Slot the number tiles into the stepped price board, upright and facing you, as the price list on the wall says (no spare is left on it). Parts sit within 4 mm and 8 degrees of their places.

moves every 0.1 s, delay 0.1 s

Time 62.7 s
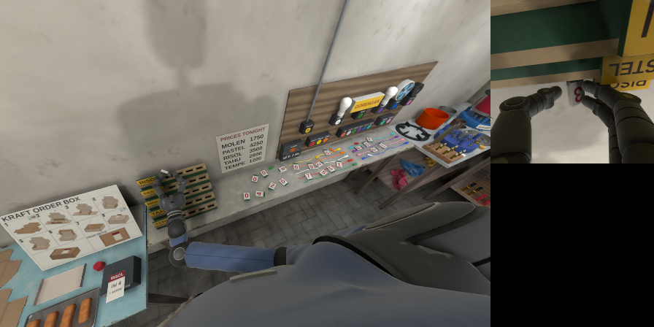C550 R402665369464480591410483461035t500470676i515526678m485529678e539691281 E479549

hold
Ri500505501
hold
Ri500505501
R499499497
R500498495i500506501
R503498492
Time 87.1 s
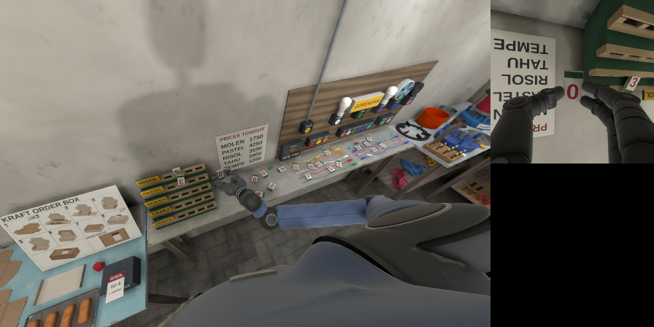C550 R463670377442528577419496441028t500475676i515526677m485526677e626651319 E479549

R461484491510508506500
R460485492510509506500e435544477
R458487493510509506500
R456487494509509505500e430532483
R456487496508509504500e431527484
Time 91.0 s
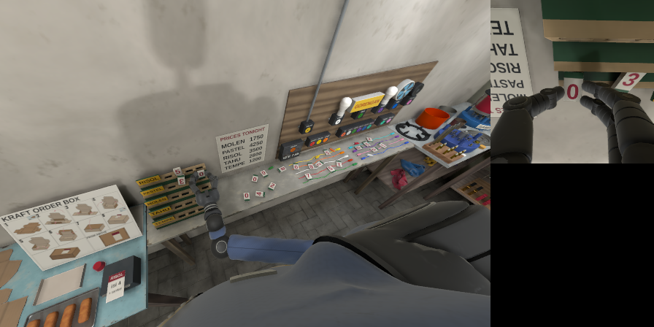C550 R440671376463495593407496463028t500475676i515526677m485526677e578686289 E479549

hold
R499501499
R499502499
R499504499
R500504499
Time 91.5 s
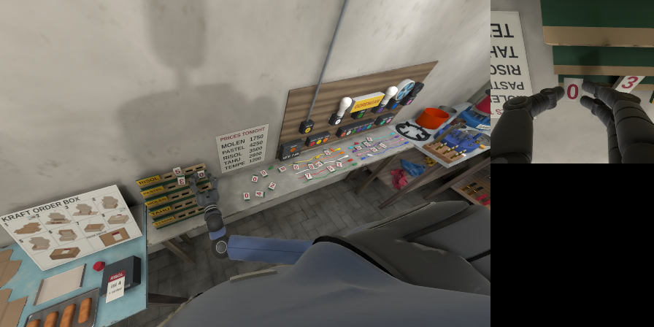C550 R440673376463495593407496463028t500475676i515526677m485526677e578686288 E479549

R500504498
R499503498t500507498i500494499m500494499
Rt500499500i500499500m500499500
Rt500498500i500501500m500501500
Ri500502500m500502500
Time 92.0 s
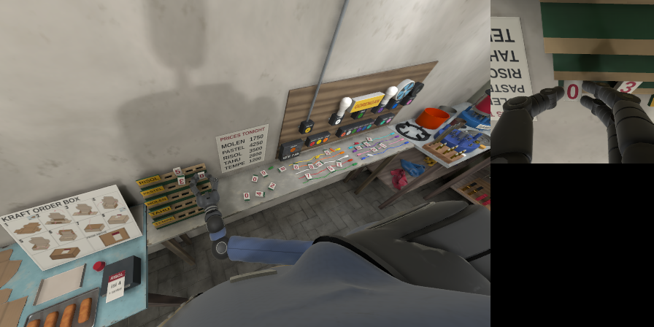C550 R440675376463495593407496463030t500474676i515526678m485526678e578686288 E479549

hold
hold
hold
Ri500499500
hold
hold
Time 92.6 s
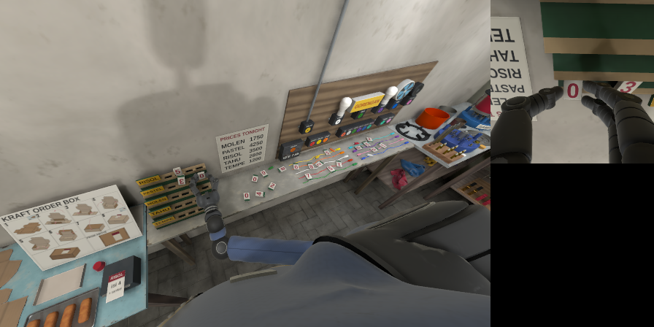C550 R440675376463495593407496463033t500473676i515528678m485528678e578686288 E479549

R501498495e504498503
R501497490t500497500i500503500m500503500
R498494484500500499500t500496500m500502500
R492490480t500496500i500503500m500502500
R484487480499500499500t500497501i500502500m500502500
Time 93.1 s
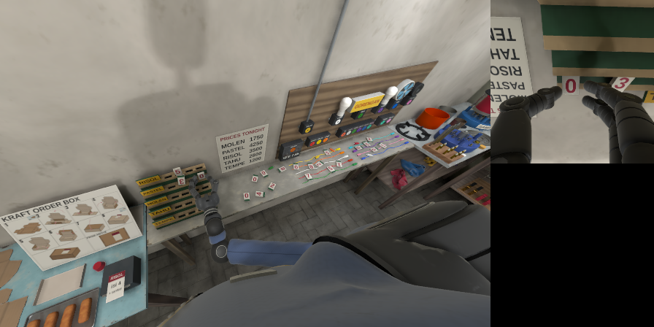C550 R440674371462496593407497462038t500470676i515530678m485530678e578687287 E479549

R476484482499500498500
R470483486
R467484491500500499500t500499500e465506499
R466486497499500498500e464504504
R467488502
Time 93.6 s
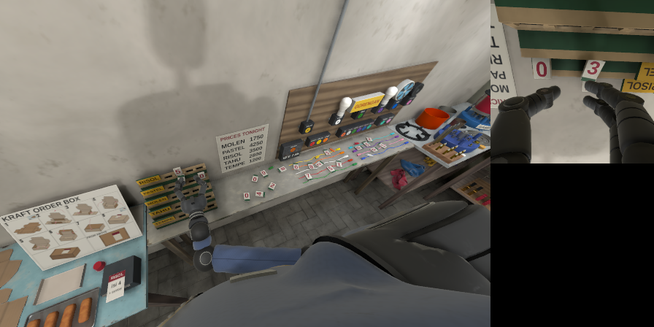C550 R426666365462498593407498462042t500467677i515531678m485532678e564690282 E479549

R471492506499500499500
R477496509499499499500
R485499509
R492500507
R496499504500500499500
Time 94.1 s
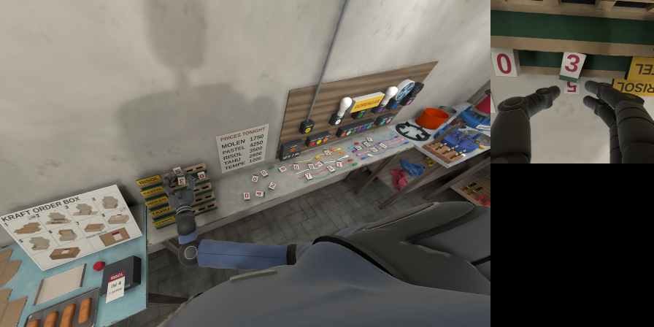C550 R414664369462500593407500462042t500467677i515531678m485532678e551690284 E479549

hold
hold
R500499498
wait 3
R499499500
R499499502
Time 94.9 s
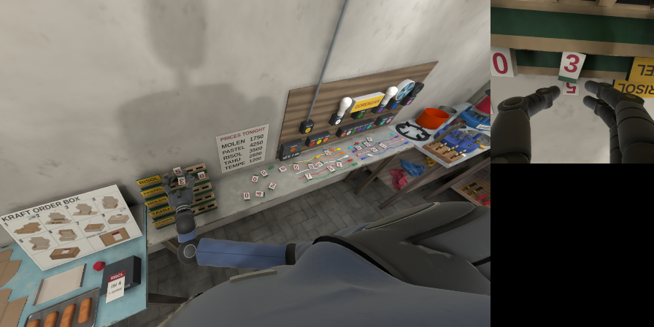C550 R413664369462501593407500462042t500467677i515531678m485532678e549690285 E479549

R498499503
R498499503
R498499503
R498499503500500501500
R498499503
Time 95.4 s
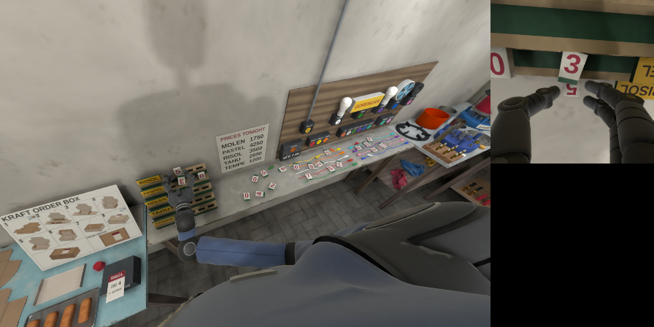C550 R413664371462501593407500462042t500467677i515531678m485532678e549690286 E479549

R498499503
R498499503
R498499503
R498499504
R498499504
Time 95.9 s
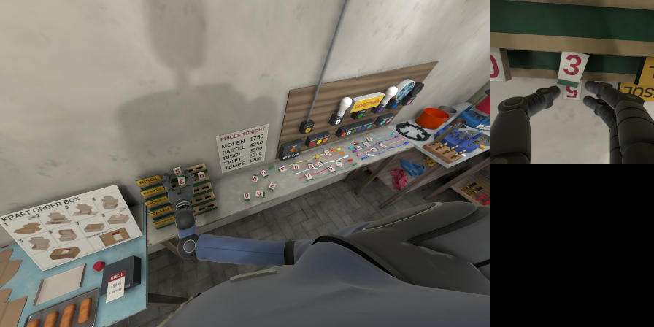C550 R412664374462500593407500462042t500467677i515531678m485532678e548690287 E479549

R499499503
Re500498505
hold
Ri500501500
hold
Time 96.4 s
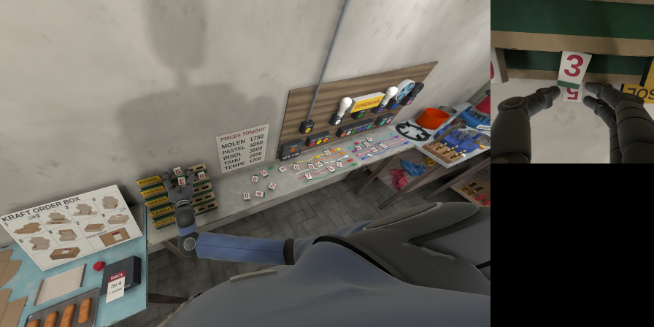C550 R412664376462501593407499462042t500467677i515531678m485532678e548689289 E479549

R499499498t500508500i500492500m500492500
Rt500502500i500499500m500499500
Rt500506498i500495499m500495499
Rt500512496i500490497m500491497
Rt500516495i500487497m500487497
Rt500511497i500490498m500490498
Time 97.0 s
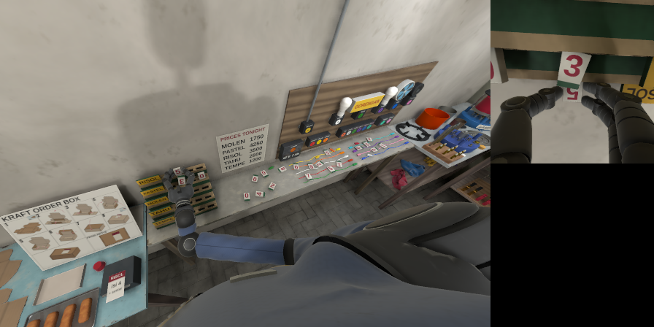C550 R412664375462501593407499462031t500473675i515527677m485527677e548689289 E479549

Rt500508498i500493499m500493499
hold
R500497499m500493498
R499494499i500493498
R499492499
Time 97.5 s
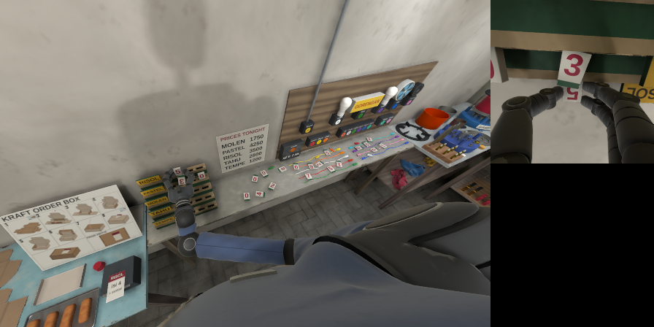C550 R412664375462501593407499462029t500474676i515526678m485526678e548689289 E479549

R500490499
R500489499
R501488499
R504489500
R512490503501501501500
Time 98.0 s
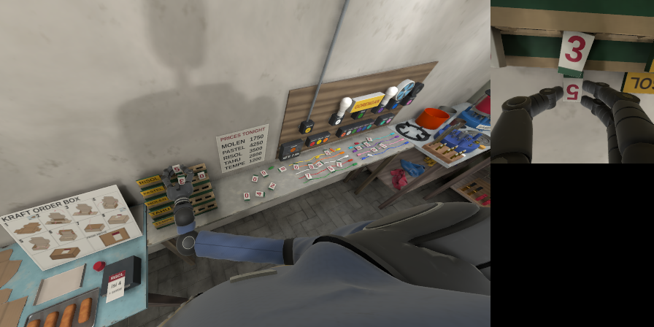C550 R412659376462501593407499462029t500474676i515526678m485526678e547689289 E479549

R522491507501500502500e522497509
R530494510501500502500e533496513
R535497512502500502500
R535500512502500502500
R533502510501500502500
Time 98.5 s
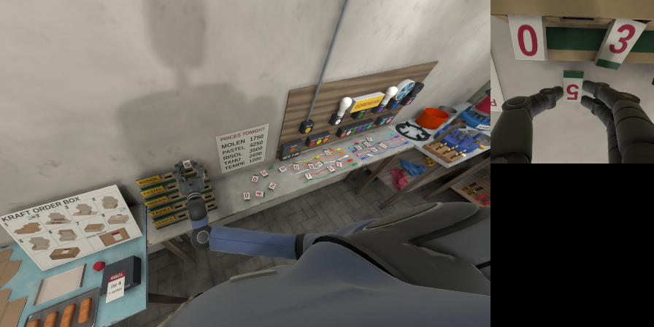C550 R426656381462498593407497462029t500474676i515526678m485526678e559688293 E479549

R526504507501500502500
R518505504501500502500
R510505502
Re506498504
hold
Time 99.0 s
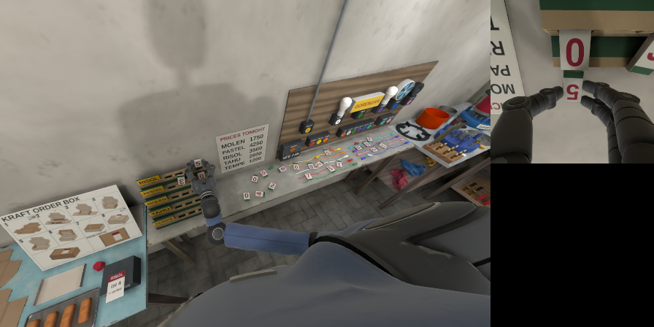C550 R437659384462496592408495462029t500474676i515526678m485526678e573685295 E479549

hold
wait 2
R499499499
R499501500499499500500
R499503500
R499503500499499499500
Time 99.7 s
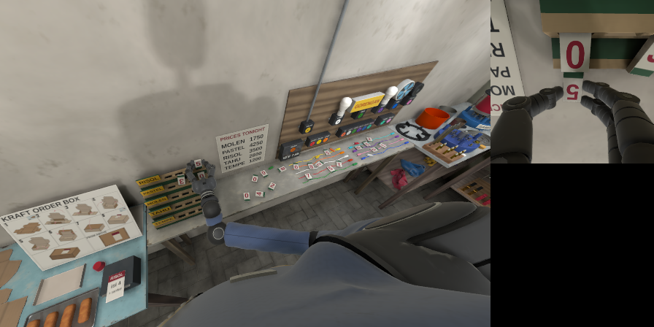C550 R437659385462497592408494461029t500474676i515526678m485526678e574685296 E479549

R499502499
R499501499
R499501498
R499501498
R499502499
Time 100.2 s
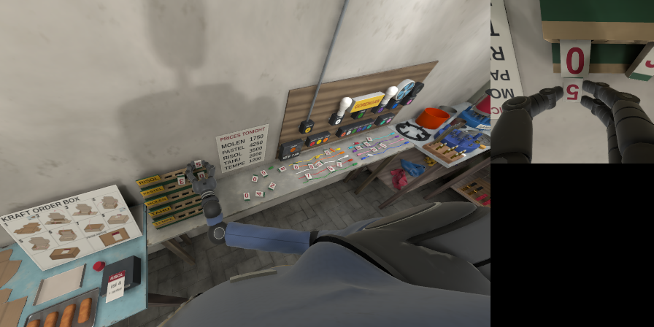C550 R436661385461498592408495461029t500474676i515526678m485526678e575685296 E479549

R499504499
R500504498
R500504498
R500503499t500504499i500497499m500497499
Rt500500499i500499500m500500501
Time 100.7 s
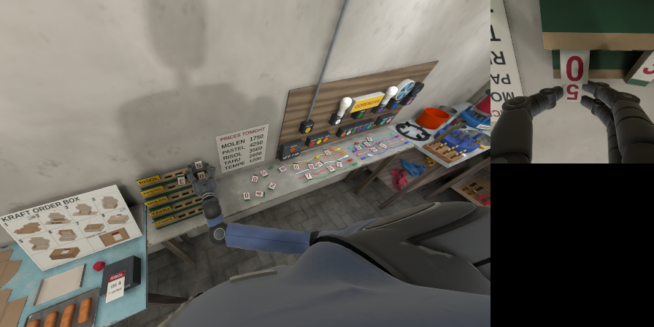C550 R436663385461498592408495461029t500474676i515526678m485526678e575685295 E479549

Rt500498500i500501500m500502500
Ri500501500
hold
hold
R500498494499500500500
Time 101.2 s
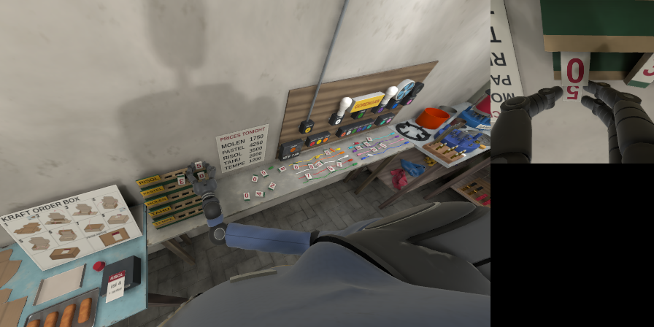C550 R437664385461498592408495461033t500472676i515528678m485528678e575685295 E479549

R501497489497500500500t500497500i500503500m500503500
R501496481495500500500
R499496475493501500500i500503500e493505485
R493497469491501499500t500498500i500502500m500502500
R488499467490501499500t500498501
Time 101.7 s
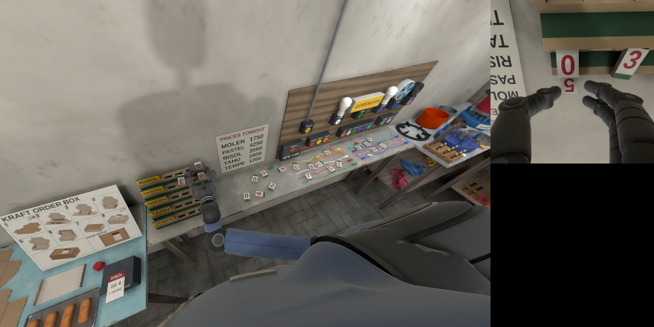C550 R437663376461506592408492462039t500469676i515531678m485530678e574687290 E479549

R481503467489501499500
R476506469489501500500e458513458
R472509475489501500500e453512451
R471512483489501499500e455507462
R474513493490501499500
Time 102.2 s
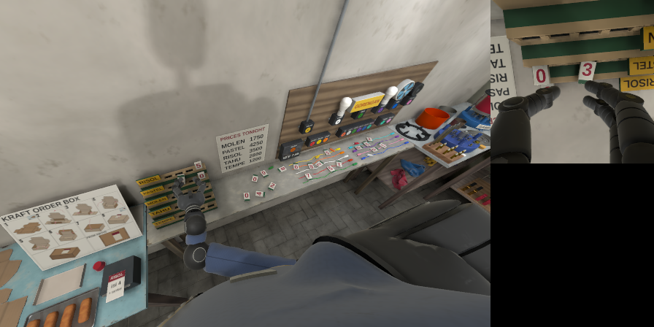C550 R426667362463525589407485465042t500467677i515531678m485531678e555693271 E479549

R479514501491500500500
R486511505494500500500
R492506505496500500500
R496502502
hold
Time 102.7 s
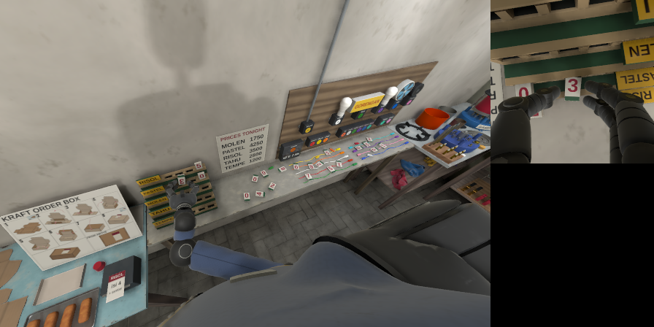C550 R418673363464535586407482468042t500467677i515531678m485531678e542693266 E479549

hold
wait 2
R499500500
R499501502
R498501503
R498500503
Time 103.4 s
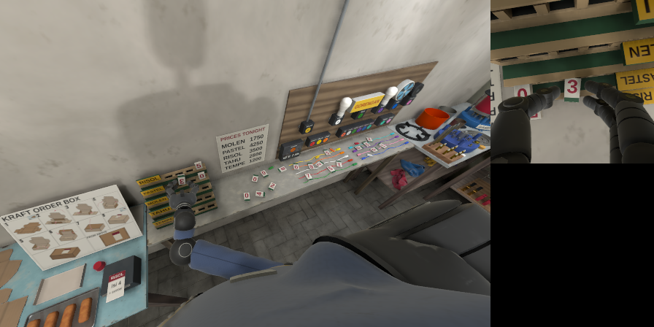C550 R417674363464536586407482468042t500467677i515531678m485531678e542693267 E479549

R497500503
R497501504
R497501504
R498501503
R498500503
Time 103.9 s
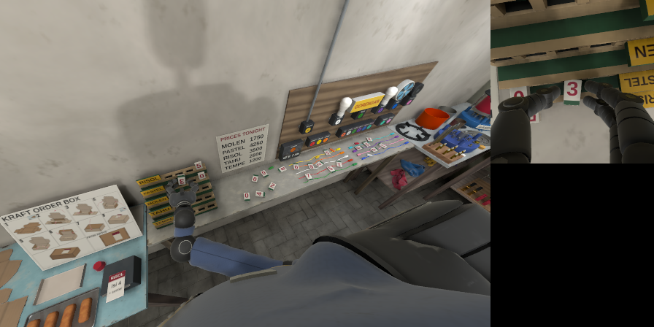C550 R416675366464536586407482468042t500467677i515531678m485531678e542693269 E479549

R497500503501500500500
R497501504
R498501503
R498501502
R499500500
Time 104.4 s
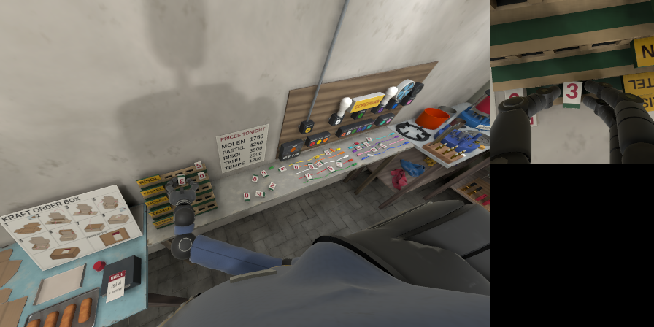C550 R415676368464535586407482468042t500467677i515531678m485531678e542693271 E479549

hold
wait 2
Rt500509500i500491500m500492500
Rt500502500i500498500m500499500
Rt500507498i500494499m500495499
Rt500512496i500489497m500491498
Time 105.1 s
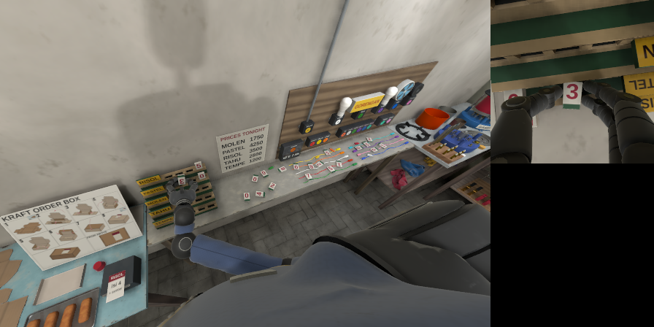C550 R415676369464535586407482468034t500472677i515528679m485528678e542693271 E479549

Rt500517495i500486496m500487497
hold
hold
R499498499
R499496499
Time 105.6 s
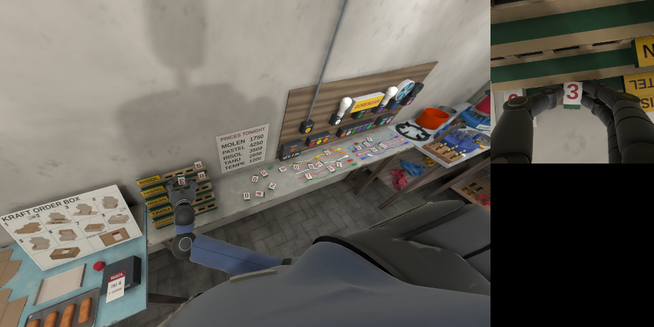C550 R415676369463535586407482468029t500475676i515526678m485526678e542693271 E479549

R499494499t500511496i500489497m500490497
R500493498t500509497i500491498m500492498
R500493497
R501494495
R502494493500501502500e500500498
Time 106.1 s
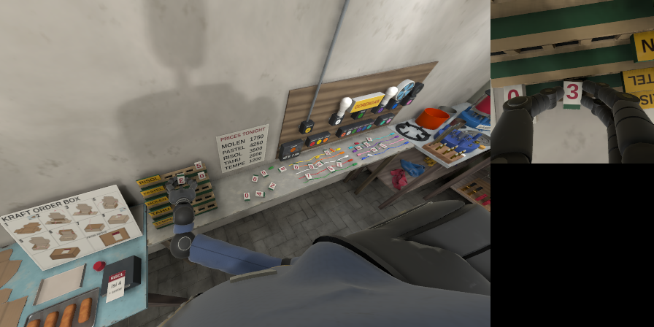C550 R415674368464535586407482468029t500474676i515526678m485526678e541693270 E479549

R504492490499503504500e498501494
R506487486498506509500
R508483482496508514500e487502461
R510481480494511520500m500491498e484501445
R513481480493513525500t500511496i500490497e488499451
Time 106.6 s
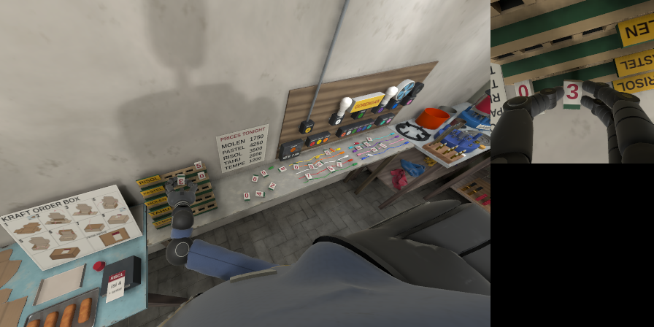C550 R418668363465534588408469476029t500474676i515526678m485526678e538693261 E479549

R513481482494513529500t500512496i500489497m500489497e496499466
R512483484494512530500t500514495i500488496m500488496e501500475
R509484486493511531500e502499479
R507485487493510531500
R504487489493509531500
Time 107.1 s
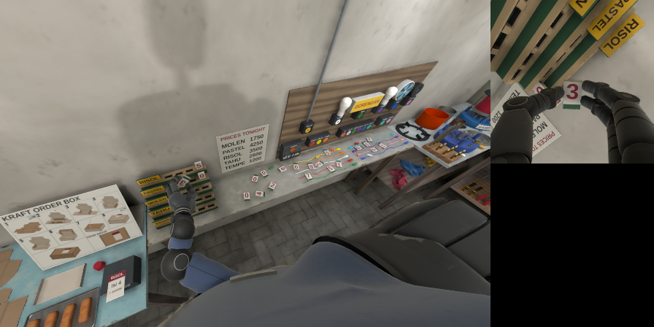C550 R425659355468529590434425501028t500475676i515526678m485526678e535693243 E479549

R503489490493508531500
R500489492493508532500e504500491
R498491494493508532500
R495493496493507531500
R494494497493506532500e505501505
